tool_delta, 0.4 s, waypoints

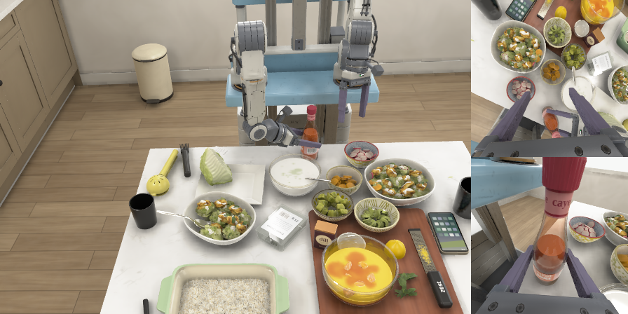R 207 960 1295, 81 48 34, 39 0 -92, 62. L 304 788 1176, -6 96 -26, -81 -20 -55, 80. Camera 1035, -4 62 79, 100 6 0

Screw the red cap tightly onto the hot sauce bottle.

R501500499500500500490 L577455497497520495500
